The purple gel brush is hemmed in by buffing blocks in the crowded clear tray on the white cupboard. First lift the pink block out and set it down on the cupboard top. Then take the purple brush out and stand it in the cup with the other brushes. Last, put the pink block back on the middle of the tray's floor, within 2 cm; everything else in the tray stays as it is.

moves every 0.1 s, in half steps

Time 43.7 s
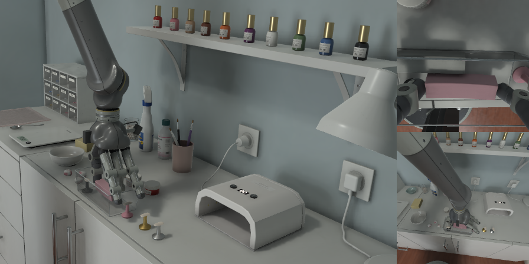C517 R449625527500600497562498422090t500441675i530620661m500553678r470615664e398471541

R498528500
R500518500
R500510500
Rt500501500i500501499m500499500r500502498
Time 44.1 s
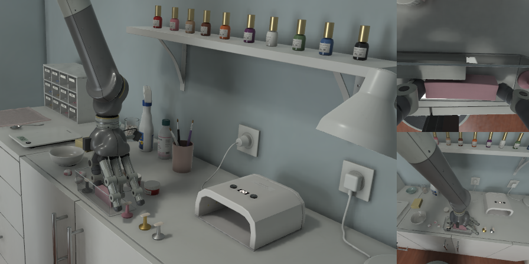C517 R449628527500600497562498422090t500441675i530620661m500554678r470616664e400474540

Rt500499500i500503497m500504500r500506495
R500500500t500497500i500505496m500506500r500509493
Rm500506500
Ri500505495
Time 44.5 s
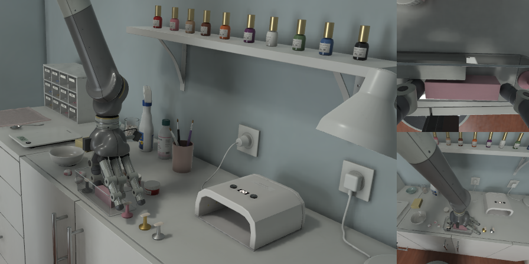C517 R449629527500600497562498422098t500438676i530623658m500560678r470625657e400474540

Ri500502498m500502500
hold
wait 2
R500494500
R500488500
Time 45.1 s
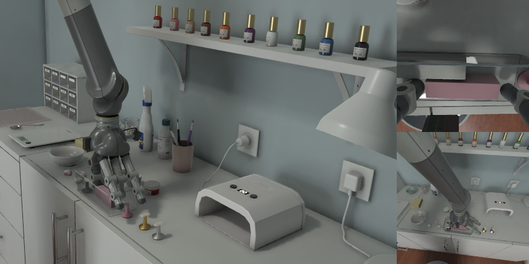C517 R449628527500600497562498422099t500438676i530625657m500560678r470625657e400474540

R500476500
R500466500
R502452502
R502440504
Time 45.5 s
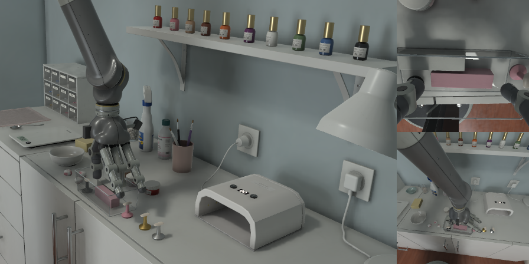C517 R449619527501600497562497422099t500438676i530625657m500561678r470625657e396469541

R502428504498500504500
R500422502496502506500
R500424504496502506500
R500430504496502504500
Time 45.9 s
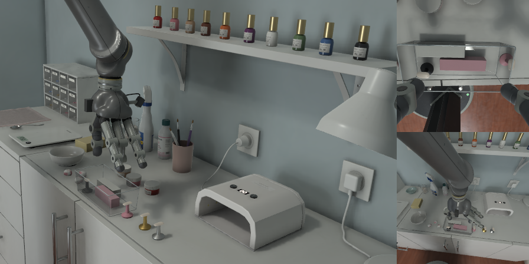C517 R449602528498600495561498421099t500438676i530625657m500561678r470625657e387460542

R500448502496502504500
R500468502
R500486500
hold
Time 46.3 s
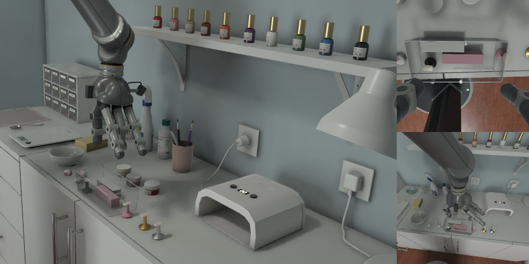C517 R449596528496600494560497420099t500438676i530625657m500561678r470625657e382457542

hold
hold
hold
hold
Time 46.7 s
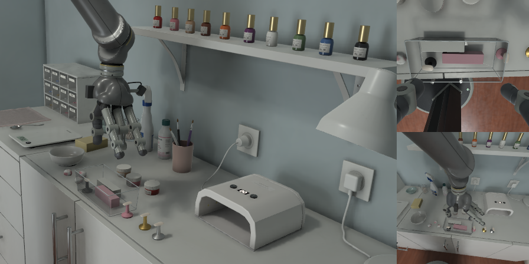C517 R449596528496600494561497420099t500438676i530625657m500561678r470625657e383457542

hold
hold
hold
hold
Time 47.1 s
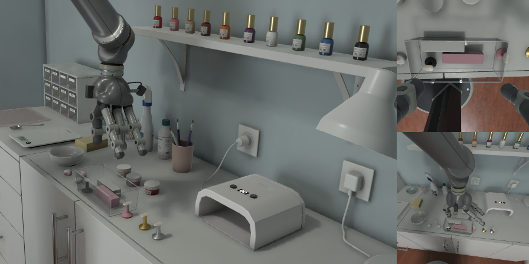C517 R449596528496600494561497420099t500438676i530625657m500561678r470625657e383457542

done
